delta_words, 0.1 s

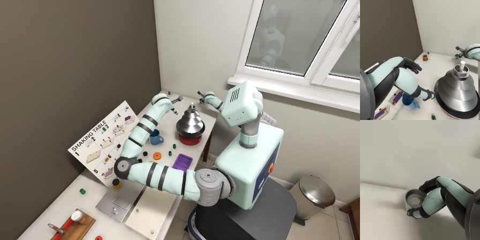R 193 833 1109, -42 83 38, 67 0 74, 41, tips 12 8 104, 18 63 105, 4 61 105. L -37 585 709, 44 85 28, 50 2 -86, 61, tips 13 -2 105, 18 -76 106, 4 -76 105. Base. Camera 898, 0 69 73, 100 0 0

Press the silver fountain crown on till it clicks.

R left 8 up 21 near 24 tipaway 1 ccw 7 tipright 1 close 15t501527495i499484496m500489497 L right 0 tipaway 0 open 1t500500500i500500500m500500500 B500500500
